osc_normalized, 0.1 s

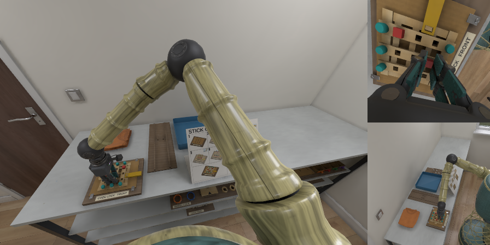R 553 241 901, 2 0 -100, -100 8 -2, 17. Base. Camera 134 -23 1501, 77 -21 -60, -27 -96 0

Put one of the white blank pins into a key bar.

[0.002, 0.000, 0.052, 0.000, 0.000, 0.000, 0.70, 0.000, 0.000, 0.000]
